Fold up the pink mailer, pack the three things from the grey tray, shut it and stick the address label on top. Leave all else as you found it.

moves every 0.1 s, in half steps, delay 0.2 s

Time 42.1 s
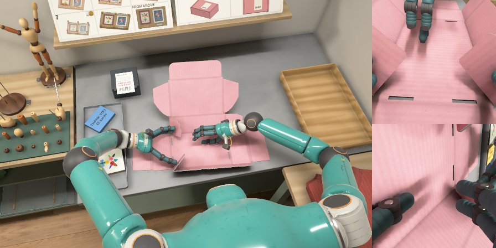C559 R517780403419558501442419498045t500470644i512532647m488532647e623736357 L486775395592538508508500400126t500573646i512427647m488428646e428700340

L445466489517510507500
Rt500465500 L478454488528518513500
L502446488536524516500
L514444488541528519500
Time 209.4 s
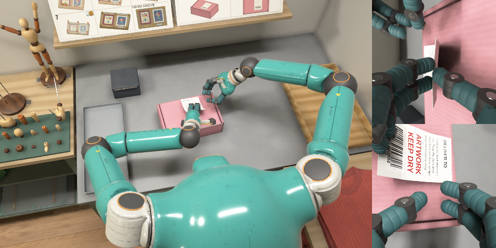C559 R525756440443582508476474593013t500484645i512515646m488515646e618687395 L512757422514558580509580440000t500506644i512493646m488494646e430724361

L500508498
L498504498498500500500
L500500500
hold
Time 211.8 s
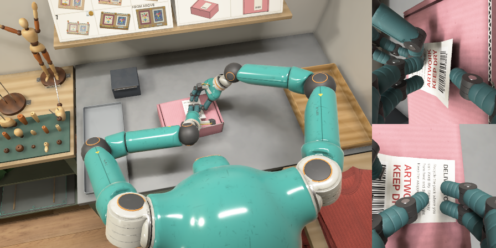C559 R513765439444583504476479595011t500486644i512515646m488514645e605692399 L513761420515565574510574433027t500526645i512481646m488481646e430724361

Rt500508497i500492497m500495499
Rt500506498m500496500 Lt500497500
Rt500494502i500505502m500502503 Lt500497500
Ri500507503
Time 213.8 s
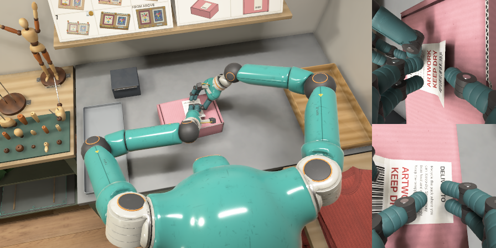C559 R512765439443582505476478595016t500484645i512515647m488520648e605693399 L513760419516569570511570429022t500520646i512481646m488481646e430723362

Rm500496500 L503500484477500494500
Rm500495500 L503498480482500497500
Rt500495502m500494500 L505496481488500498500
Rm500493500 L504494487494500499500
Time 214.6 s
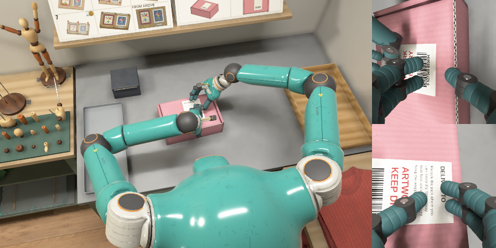C559 R512765439443582505476478595016t500484645i512515647m488519647e605693399 L515760412521582553514551415022t500520645i512481646m488481646e430721363

Rm500490498 L500500502
Rm500489497
R503528492m500488497 L498500502
R504516490m500488497 L490496498
R504504487m500488497 L477492492e477488492
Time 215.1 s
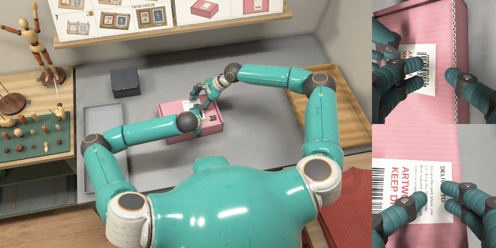C559 R512765439443582504476478595016t500484646i512515647m488519648e605693399 L515760412521582553514551415022t500520645i512481646m488481646e430721363

R509496469500500498500 L460486487e460482483
R512490451504500501500t500495501 L444478481e446478473
R516490442508500501500t500498500m500504501 L430474481e435474463
R516498440508498501500t500503499m500507502 L424472483e430468458
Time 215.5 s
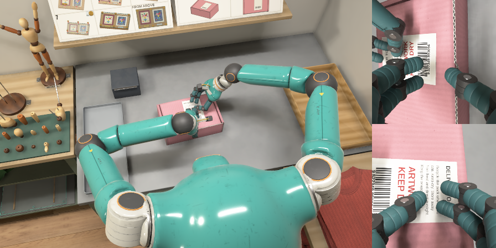C559 R513764436444583504475479595013t500482647i512515647m488508645e607691399 L510758410521582553515551415022t500520645i512481646m488481646e425719361

R512514451t500504499m500507502 L420470491
R507524471502500502500t500503499m500505501 L422470495
R502526486 L426472496
R503524496 L434476495
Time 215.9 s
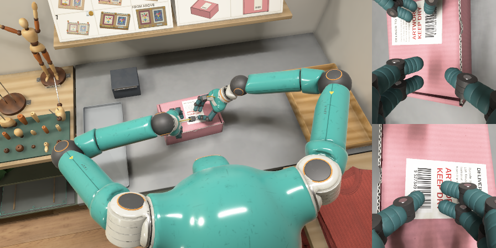C559 R516764424443582508475474593015t500482647i512515647m488513646e614686397 L494751406521582553515551415022t500520645i512481646m488481646e411713352

R502522500 L452482498
R502522502496500497500t500497501 L467490501
R501522506483500493500 L486498502
R501520508471500489500t500495502e474514510
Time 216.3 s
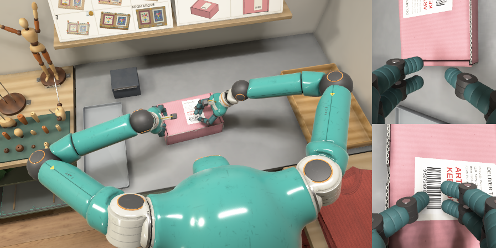C559 R517766422442581509476473593012t500486644i512515647m488516647e615687396 L480745405521582553514551415022t500520645i512481646m488481646e400705342

R503520505473500492500m500500501e476516508
R504518499481500495500t500498501 L499500504
R503510494487500496500t500501500m500502503
R499498494m500503503
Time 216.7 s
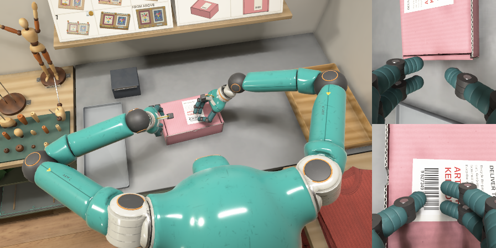C559 R516765424445584497475486596015t500482646i512515647m488513645e611688398 L478745405521582553515551415022t500520645i512481646m488481646e399704340

R481492491
R461490490500500500500
R463502490m500499500
R477518494502500500500m500499499
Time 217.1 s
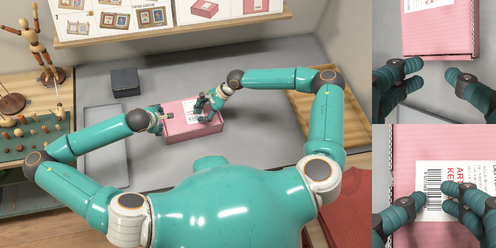C559 R515764423447585493475492596015t500483646i512515647m488516647e609688398 L478745405521582553515551415022t500520645i512481646m488481646e399704340

R488524496m500499499
R498524498
R501524496 L500504500
R503522494500500500500
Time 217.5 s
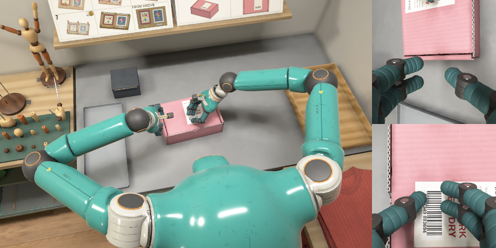C559 R509765422447584495475490596014t500483646i512515647m488514645e605688400 L478744405521582553514551415022t500520645i512481646m488481646e399704340

R503522492512500502500m500503504
R504522490524498504500e506482501
R503522492522498504500m500504504e502482500
R505520497514500502500m500504503e500492500
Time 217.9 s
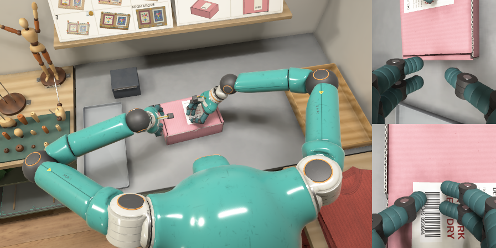C559 R509765422445584500475484596013t500484646i512515647m488513644e606687399 L478745405521582553515551415022t500520645i512481646m488481646e399704340

R504510501
R501498506t500496502m500503502
R498490526m500503501
R493484545t500496501m500501500
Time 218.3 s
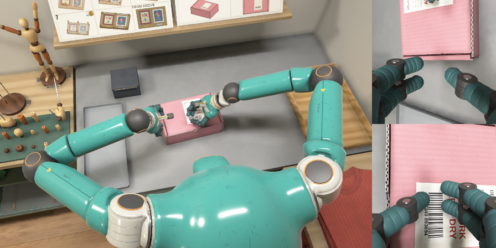C559 R509765421442581509476472593011t500487644i512515647m488515647e607683399 L478745405521582553515551415022t500520645i512481646m488481646e399704340

R487490553498500500500t500499500m500498498
R485502554t500501500
R489514543
R494524523
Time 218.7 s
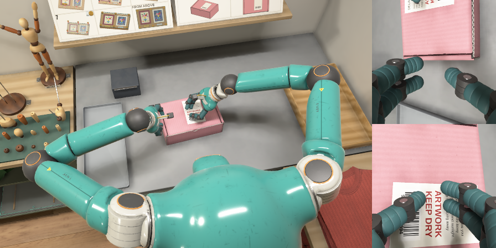C559 R507763429443582509475473593017t500482646i512515647m488517648e604684400 L478745405521582553515551415022t500520645i512481646m488481646e399704340

R498524510
R502528502t500499500e493512503
Re495508503
R503526507496500497500
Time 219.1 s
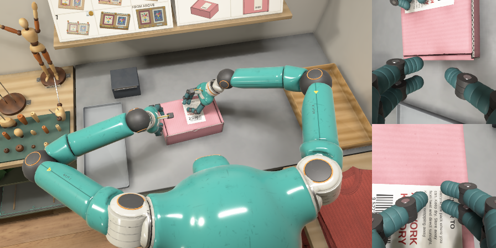C559 R505765434443581508475473593013t500485645i512515647m488515647e601689400 L478744405521582553514551415022t500520645i512481646m488481646e399704340

R505526509485500493500t500496502
R505524509473500492500
R505524505473500492500t500496502
R506524499481500493500m500503503
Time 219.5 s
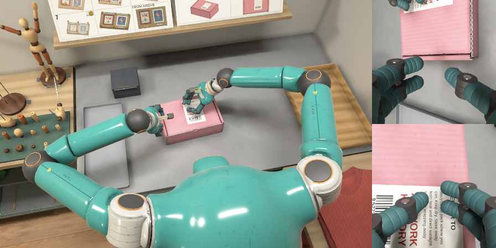C559 R505765435443582504475478594012t500485644i512515647m488514645e600690401 L478745405521582553515551415022t500520645i512481646m488481646e399704340

R507526495489500494500t500500501m500504504
Rt500501500
Rt500502499m500505505
R509526495m500506505
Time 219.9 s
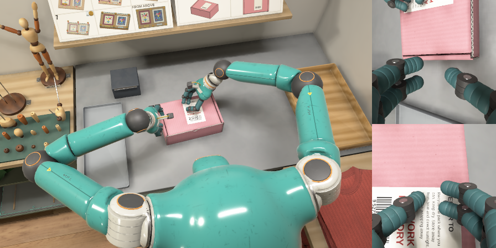C559 R504765436446584494474490596015t500482646i512515647m488512644e596693401 L478745405521582553515551415022t500520645i512481646m488481646e399704340

Rm500507506
Rm500508506
Rm500509505 L499500504
Rm500510505
Rm500511505 L499500504
hold
Rm500512505
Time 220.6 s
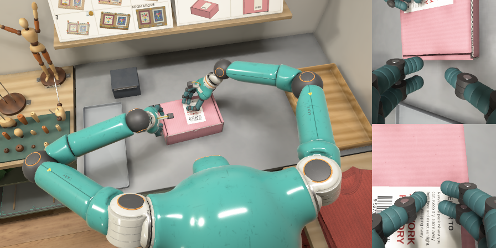C559 R505764436446584494474490596013t500484645i512515647m488512646e596693401 L478745405521582553515551415022t500520645i512481646m488481646e399704340

Rm500513505
R507524495t500492500i500508500m500523505 Lt500509500i500491500m500491500
R507516495t500483500i500517500m500534503 Lt500517500i500483500m500482500
R512500498t500479500i500521500m500542501 Lt500516500i500483500m500483500
R522480502m500544499e517478497 L499500504i500489500
R541464499m500532496
R566454493m500496499 Lt500502500
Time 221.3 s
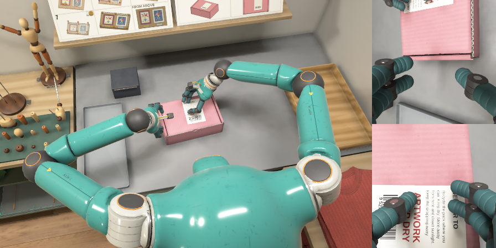C559 R506764435447584493474492596045t500469646i512529647m488532648e597692401 L478745405521582553515551415050t500534646i512467646m488467647e399704340

R589460486m500483501
R603462488m500481501
R603464488m500489500e583470461
R597468487e574470459
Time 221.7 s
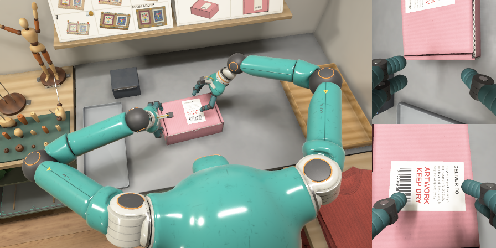C559 R519755434447585493474492596064t500461645i512537647m488549647e610685398 L478744405521582553515551415058t500538645i512463646m488463646e399704340

R579472491
R556482493
R533490497
hold
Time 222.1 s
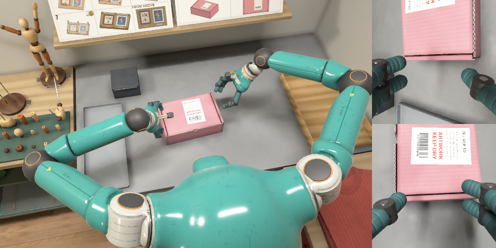C559 R540747432447584493474492596059t500461645i512537647m488538647e627680390 L478744405521582553514551415059t500539645i512463646m488463646e399704340

hold
R500504500
hold
hold
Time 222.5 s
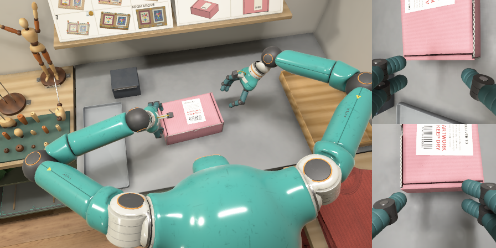C559 R544746432447585493474492596059t500461645i512537647m488538647e630679388 L478745405521582553515551415059t500539645i512463646m488463646e399704340

hold
R500504500 L500502498
hold
L500502498
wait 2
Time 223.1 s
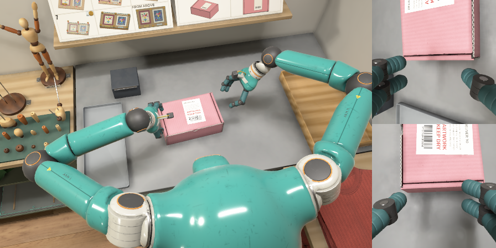C559 R544746432447585493474492596059t500461645i512537647m488538647e630679388 L478745405521582553515551415059t500539645i512463646m488463646e399704340

L500502500
hold
hold
hold
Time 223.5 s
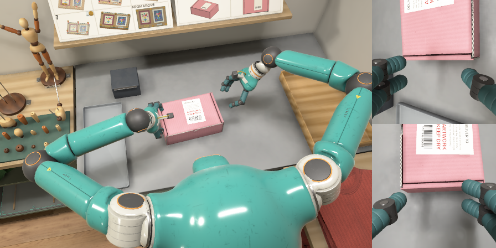C559 R544746432447585493474492596059t500461645i512537647m488538647e630679388 L478745405521582553515551415059t500539645i512463646m488463646e399704340

hold
hold
hold
hold
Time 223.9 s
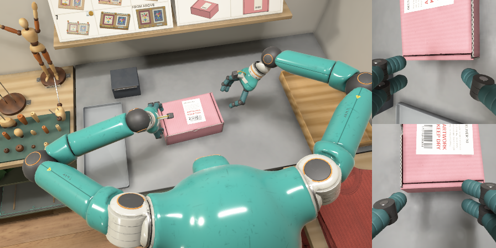C559 R544746432447585493474492596059t500461645i512537647m488538647e630679388 L478745405521582553515551415059t500539645i512463646m488463646e399704340

done
